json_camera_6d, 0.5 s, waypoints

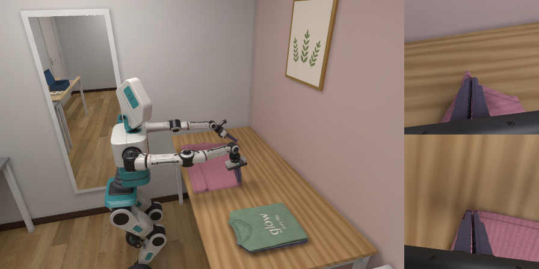R 247 304 1700, 21 86 46, -95 30 -11, 4. L 278 48 2153, 76 48 43, 23 41 -88, 4. Base. Camera 1050, -3 -90 -43
{"right": {"position": [0.247, 0.304, 1.700], "rotation": [0.235, 0.415, -0.879, -0.948, 0.297, -0.113], "gripper": 0.004}, "left": {"position": [0.278, 0.048, 2.153], "rotation": [0.604, -0.772, -0.201, 0.233, 0.412, -0.881], "gripper": 0.004}, "base": [0.000, 0.000, 0.000]}

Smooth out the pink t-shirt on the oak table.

{"right": {"position": [0.245, 0.303, 1.699], "rotation": [0.235, 0.413, -0.880, -0.945, 0.311, -0.106], "gripper": 0.001}, "left": {"position": [0.266, 0.036, 2.145], "rotation": [0.601, -0.773, -0.204, 0.233, 0.413, -0.881], "gripper": 0.002}, "base": [0.000, 0.000, 0.000]}
